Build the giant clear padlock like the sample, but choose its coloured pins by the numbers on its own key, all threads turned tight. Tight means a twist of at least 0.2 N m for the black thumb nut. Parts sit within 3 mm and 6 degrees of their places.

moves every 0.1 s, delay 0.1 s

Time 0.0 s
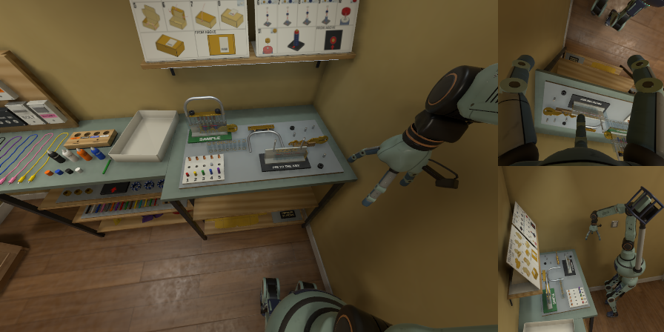C553 R586598311499600499401500510142t500418647i571541647m429541647e552504238

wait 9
Rt500501500i499500500m501500500
Rt500512500i490494500m510494500
R500499500
Rt500510499i491495499m509495499
Rt500507499i491495499m509495499
Rt500506500i490495500m510495500
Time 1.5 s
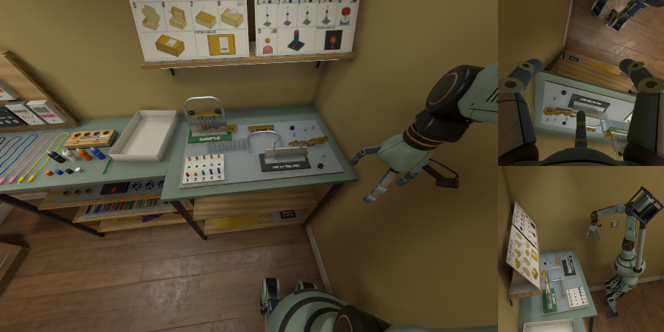C553 R586598311499600499401500510123t500430647i560535647m440535647e552504238

Rt500505500i490494500m510494500
Rt500506500i489494500m511494500
Rt500507500i490494500m510494500
Rt500508500i490494500m510494500
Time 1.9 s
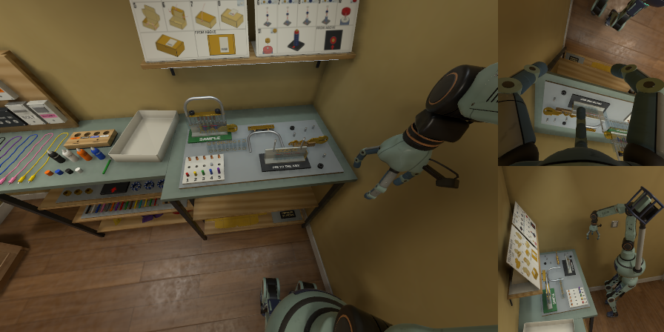C553 R586598311499600499401500510097t500439646i547527647m453527647e552504238

Rt500509500i490494500m510494500
Rt500509500i490494500m510494500
Rt500509500i490494500m510494500
Rt500511500i490494500m510494500
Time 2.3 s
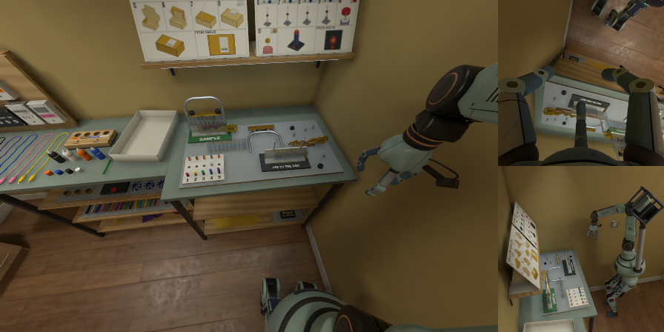C553 R586598311499600499401500510074t500449646i536521647m464521647e552504238

Rt500512500i490494500m510494500
Rt500512500i489494500m511494500
Rt500512500i489494500m511494500
Rt500512500i495497500m505497500
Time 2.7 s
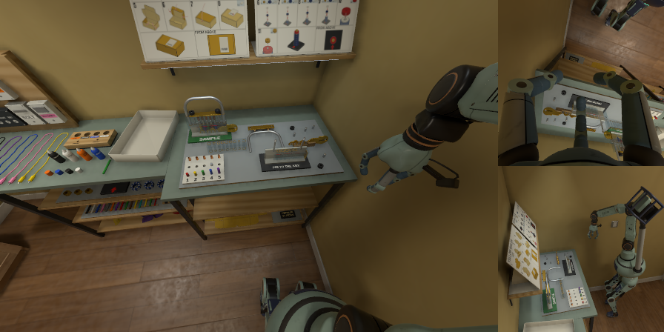C553 R586598311499600499401500510043t500464647i523513647m477513647e552504238

Rt500512500i495497500m505497500
Rt500506500i498499499m502499499
Rt500508497i486492494m514492494
Rt500505500i499499500m501499500
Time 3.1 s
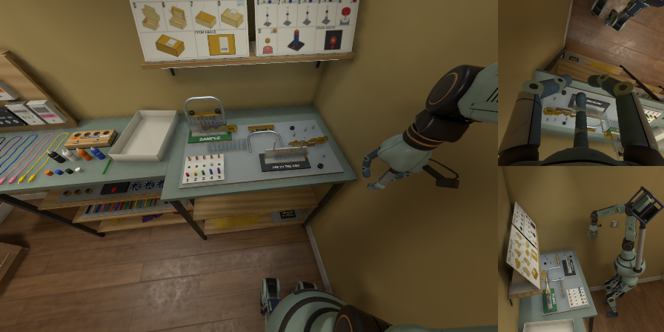C553 R586598311499600499401500510027t500476647i518510647m482510647e552504238

Rt500509497i490494495m510494495
Rt500518492i481489487m519489487
Rt500499501i505503502m495503502
hold
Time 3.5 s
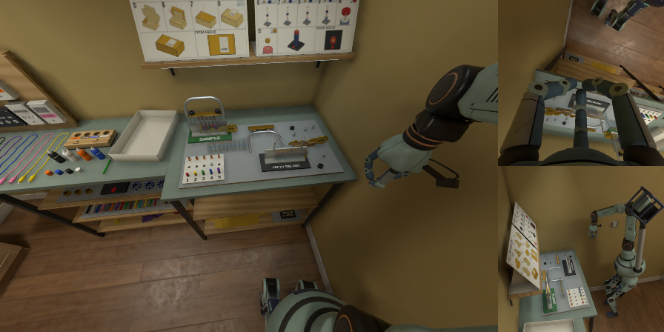C553 R586598311499600499401500510001t500488643i506503641m494503641e552504238

hold
B501500501
B509500505
B522499513
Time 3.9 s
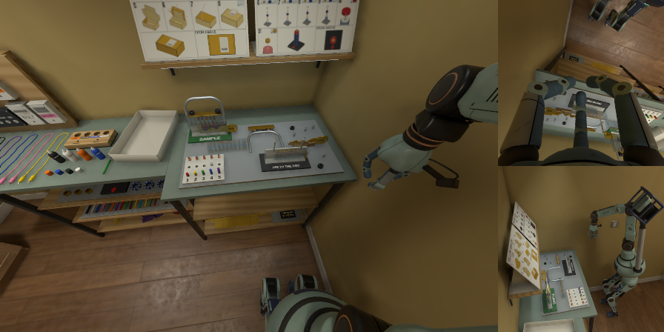C553 R586598311499600499401500510021t500482646i516509646m484509646e552504238

B536499522
B548499529
B556499534
B560499537
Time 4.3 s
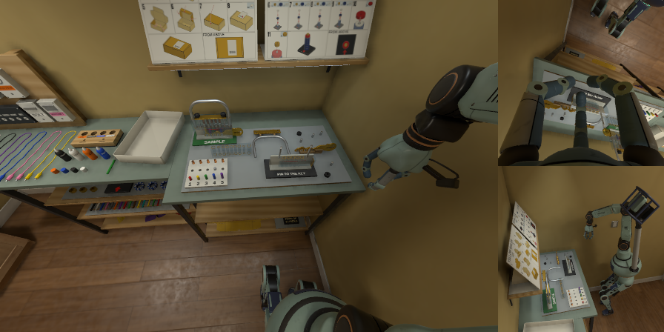C553 R586598312500600500401500510022t500481646i516509646m484509646e552504238

B559499536
B553499533
B544499527
B533499520
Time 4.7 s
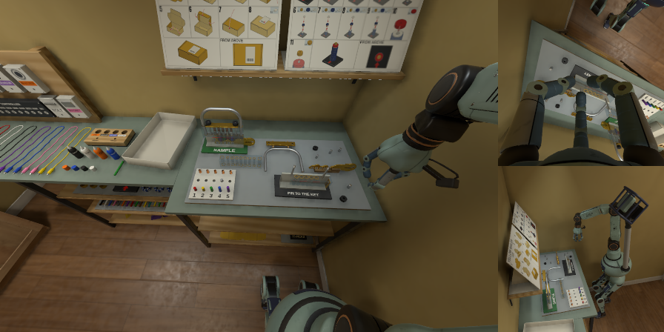C553 R586598311500600499401500510022t500481646i516509646m484509646e552504237

B519499512
hold
hold
hold
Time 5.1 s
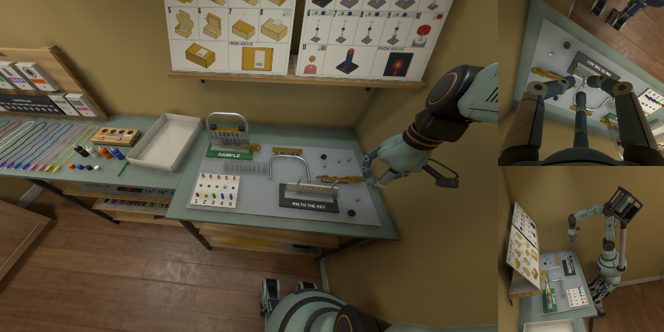C553 R586598311499600499401500510022t500481646i516509646m484509646e552504237

hold
hold
hold
hold
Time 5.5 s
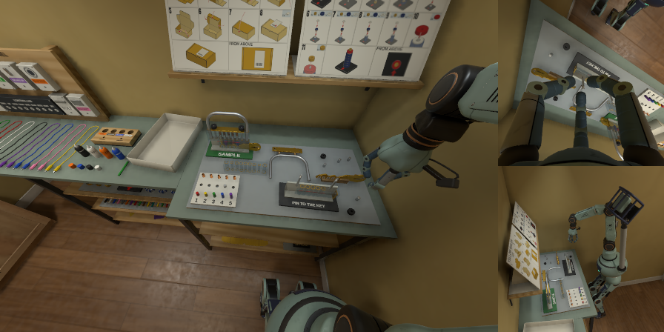C553 R586598311499600499401500510022t500481646i516509646m484509646e552504238

R505508502
R512519506
R520532511
R526542515
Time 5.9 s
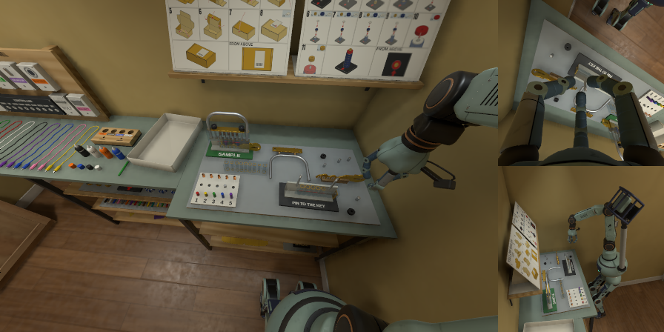C553 R589602313499600499401499510022t500481646i516509646m484509646e554505241

R530548517
R532551518501501499500
R533553518
R532553518501501499500
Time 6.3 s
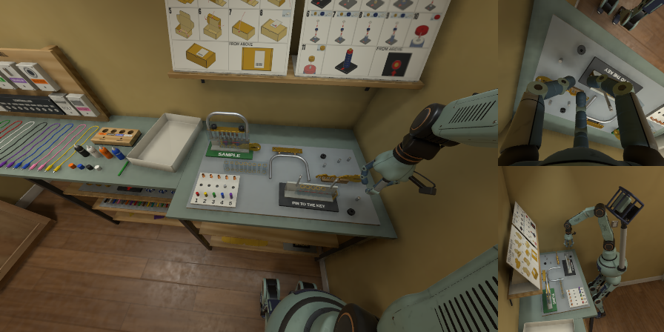C553 R603625320499600499401499511022t500481646i516510646m484510646e567513263

R529551516
R524548514
R515537509
R506525504
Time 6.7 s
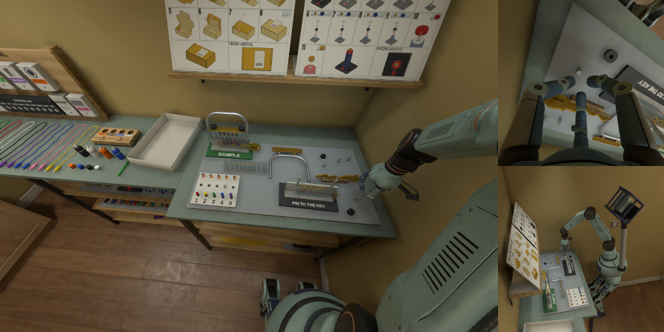C553 R613644326499600499401499512022t500481646i516510646m484510646e577522275

R501512501
hold
hold
hold
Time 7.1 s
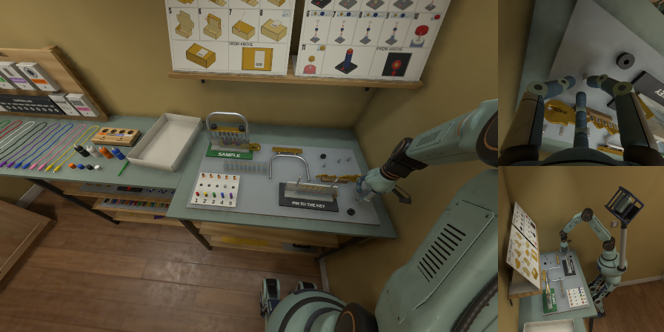C553 R615651327500600500401500512022t500481646i516510646m484510646e579525279

hold
R496505499
R492511498t500504500i496498500m504498500
R493514499
R497513500t500504500i496498500m504498500
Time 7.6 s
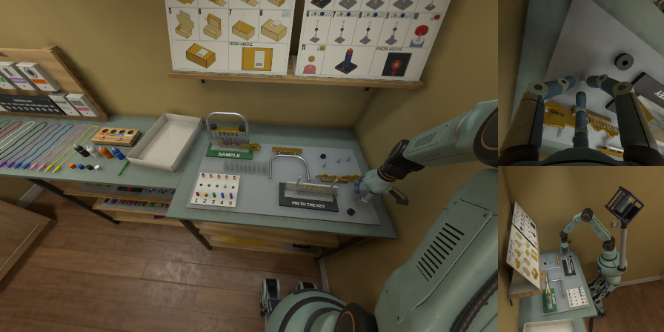C553 R613654327500600500401500512018t500483646i515509647m485509647e579526281

R500508500t500504500i496497500m504497500
Rt500503499i496498498m504498498
R500500500t500502500i498498500m502499500
Rt500503499i496498498m504498498
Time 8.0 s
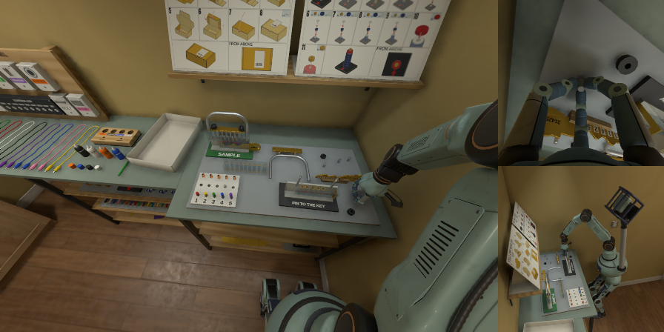C553 R613657327500600500401500512010t500487646i511507646m489506646e580527282

Rt500506497i492495496m507496496
Rt500508496i490494494m509494494
R500499500
R500493501500496500500i490494494m509495495
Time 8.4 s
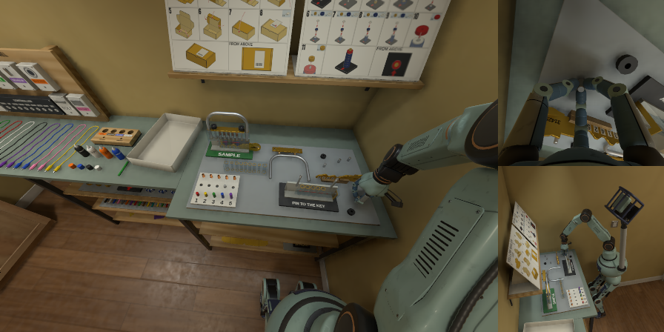C553 R613657327500600500401500512008t500488646i510506646m490506645e580527282

R501486504500491500500
R503485511500481500500
R505488518500473500500t500508496
R506496521500471500500i489493493m510494494
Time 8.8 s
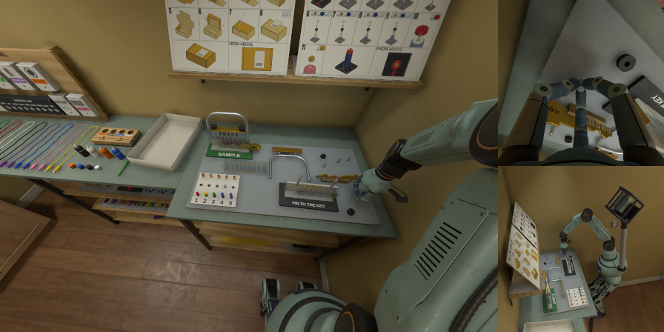C553 R613652329500600500400500496007t500488646i510506646m490505645e579526281

R506504520500474500500t500510494i488492492m511493493
R504510513500482500500i487492492m512493493
R502512507501490500500t500510495
R500508502
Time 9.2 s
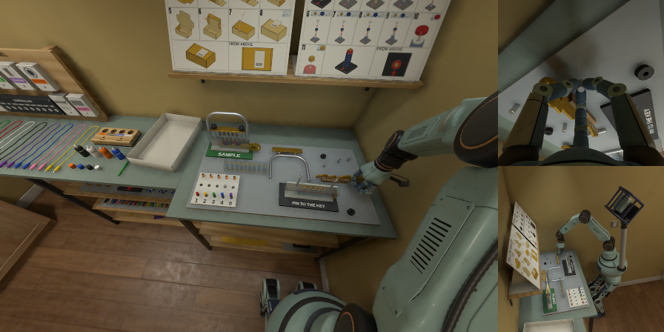C553 R616654337500600500409499458007t500488645i510506645m491505645e581531285

hold
R500500500500500499500
hold
R500500500500500500500
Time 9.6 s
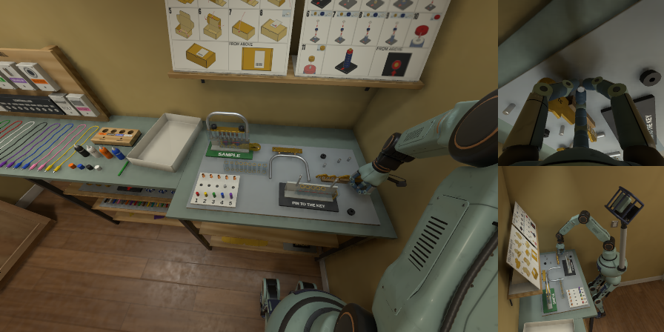C553 R616655338500600500410500457007t500488646i510506645m491505645e581531286

hold
hold
hold
R500504500500500499500
R500507501499500498500
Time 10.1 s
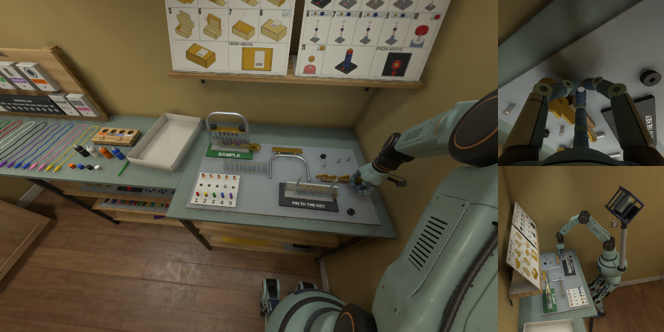C553 R616655338500600500410500456007t500488646i510506645m491505645e581531286

R500507501499500498500
R500506500
hold
hold
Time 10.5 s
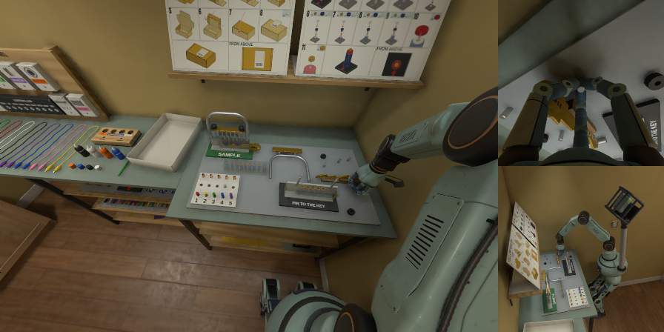C553 R616658338503600500410502456007t500488646i510506645m491505645e581532287

hold
R500500500
hold
Ri488491493m511494494
hold
R500500500
hold
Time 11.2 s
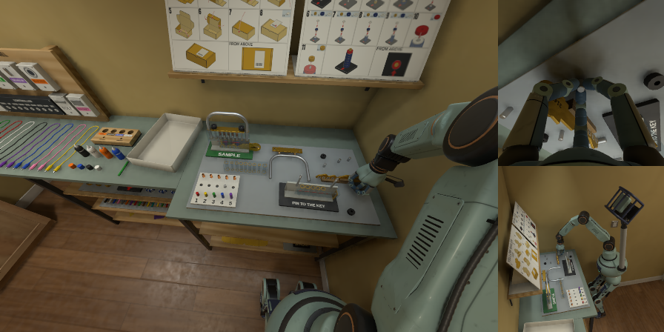C553 R616657338502600500410502456007t500488646i510506646m491505645e581532287

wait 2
Rt500507496i491494495m508496496
Rt500502499i497498499m502499499
Rt500499500i501501500m499501500
Rt500497500i503502500m497502500
Rt500496500i503502500m497502500
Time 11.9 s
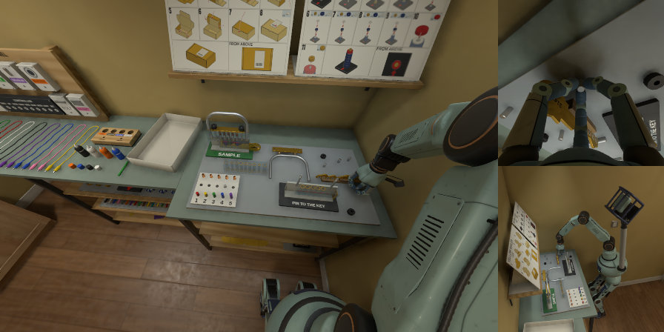C553 R616657338502600500410502456010t500487646i511507646m489506646e581532287

hold
Ri502501500m498501500
Rt500499500i502501500m498501500
R500498500t500496500i504502500m496503501
R500492500m496502501
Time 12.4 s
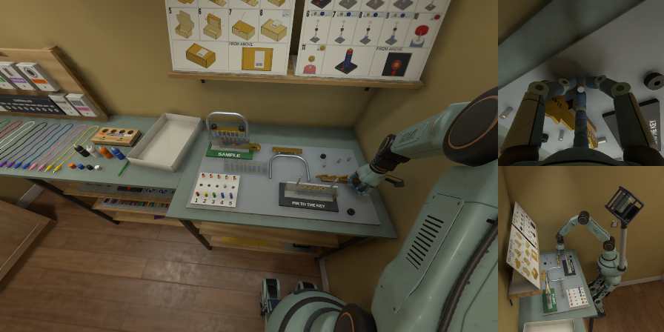C553 R616657338502600499410502456018t500483646i515509646m486508645e581532287

R499485500t500497501m497502501
R496476504
R493471510500501501500
R490473518
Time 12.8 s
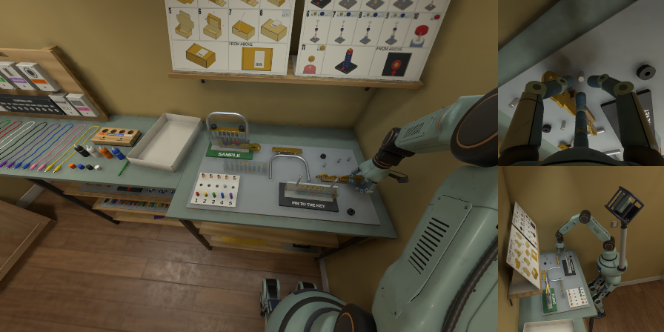C553 R615649339502600500410502457025t500479647i517510646m483510646e579529285

R488480523500501502500
R489491523
R491500521501501501500
R495507514m499500500
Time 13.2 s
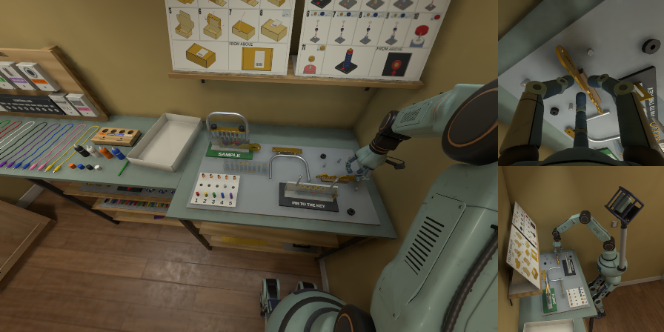C553 R610642349500600500409500458025t500479647i517510646m483510646e576529285

R498509506
R499506502
R500502500
hold
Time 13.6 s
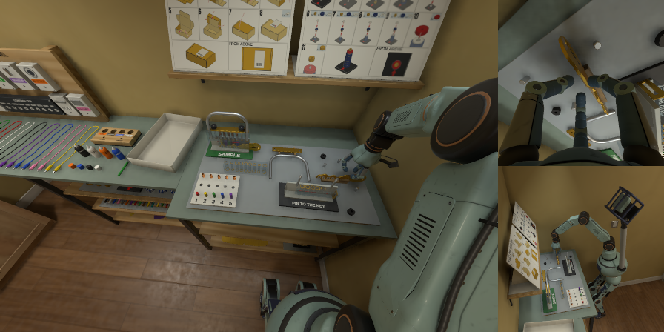C553 R609645351500600500409500458025t500479647i517510646m482510647e577532288

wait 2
R497506498
R494512496500501500500t500506499i496498500m504498500
R495515497
R498514499t500505500m504498500
